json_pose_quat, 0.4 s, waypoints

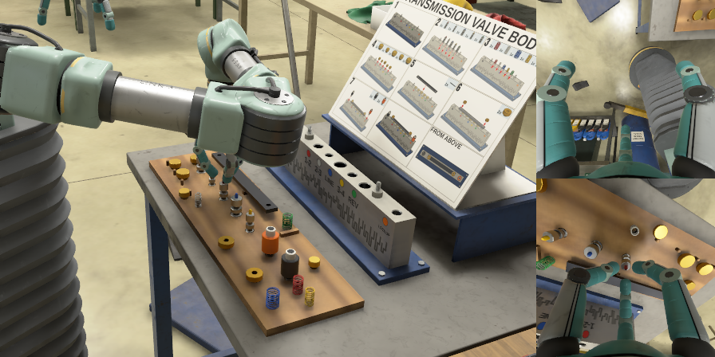R 409 -302 74, 0 0 -100, 55 84 0, 23, tips 0 -19 147, 17 10 147, -17 10 147. L 439 109 281, 0 0 -100, 0 -100 0, 142, tips 0 82 147, 71 -41 147, -71 -41 147. Base. Camera -411 -1007 644, 71 52 -48, 61 -79 4
{"right": {"position": [0.409, -0.302, 0.074], "rotation": [0.001, -0.287, -0.958, 0.002], "gripper": 0.023, "thumb": [0.000, -0.019, 0.147], "index": [0.017, 0.010, 0.147], "middle": [-0.017, 0.010, 0.147]}, "left": {"position": [0.439, 0.109, 0.281], "rotation": [0.001, -1.000, 0.000, 0.001], "gripper": 0.142, "thumb": [0.000, 0.082, 0.147], "index": [0.071, -0.041, 0.147], "middle": [-0.071, -0.041, 0.147]}, "base": [0.000, 0.000, 0.000]}

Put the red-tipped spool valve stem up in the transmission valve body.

{"right": {"position": [0.409, -0.302, 0.051], "rotation": [-0.001, -0.287, -0.958, 0.002], "gripper": 0.000, "thumb": [0.000, -0.011, 0.145], "index": [0.005, 0.003, 0.144], "middle": [-0.005, 0.003, 0.143]}, "left": {"position": [0.439, 0.110, 0.281], "rotation": [0.000, -1.000, 0.000, 0.000]}, "base": [0.000, 0.000, 0.001]}
